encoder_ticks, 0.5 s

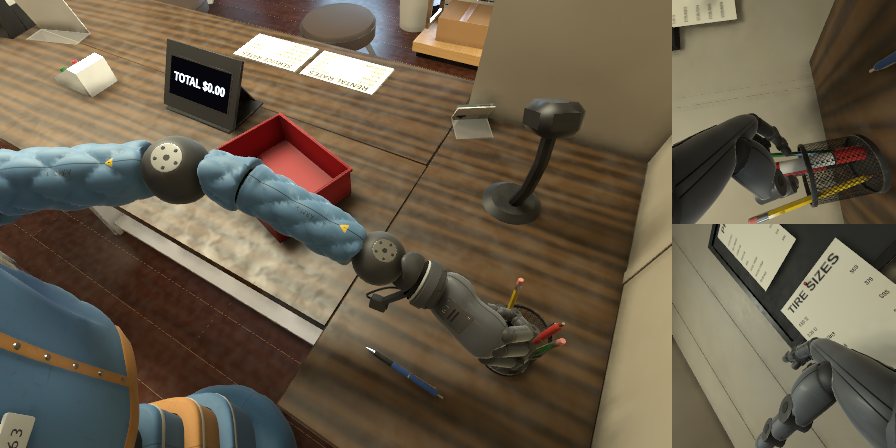R joints 5 32 24 144 -147 45 -93, 452 -326 343, 75 66 3, 61 -70 37, 96, tips 17 -13 122, 29 106 123, 6 107 125, -18 107 121. L joints 91 -1 -113 42 9 0 34, 762 -63 124, 88 -4 -48, -5 98 -17, 15, tips 17 -24 123, 25 -69 125, 6 -44 75, -13 -40 67. Torso joints 472. Camera 512 -191 642, 8 59 -81, 97 -23 -7
2110,2417,2319,3682,372,2559,995,96,17,-13,122,29,106,123,6,107,125,-18,107,121,3082,2039,763,2527,2151,2044,2433,15,17,-24,123,25,-69,125,6,-44,75,-13,-40,67,472

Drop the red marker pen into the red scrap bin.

2109,2416,2319,3682,373,2558,994,96,17,-13,122,29,106,124,6,107,125,-18,107,121,3080,2039,765,2525,2151,2045,2432,8,17,-29,123,25,-63,125,6,-43,75,-13,-41,66,472
